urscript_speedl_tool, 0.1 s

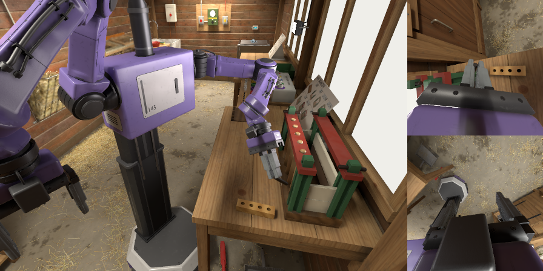R -262 310 223, 0 100 0, -64 0 -76, 94. L 204 438 480, 25 73 -63, -69 59 41, 10. Base. Camera 638, -1 53 85, 100 2 0

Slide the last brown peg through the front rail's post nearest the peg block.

speedl(in_tool([0.000, 0.000, 0.000, 0.00, 0.00, 0.00]), a=5) # right
rq_move(0) # right
speedl(in_tool([-0.003, -0.027, -0.072, -0.26, -0.48, 1.05]), a=5) # left
rq_move(255) # left
set_base([0.000, 0.000, 0.00])
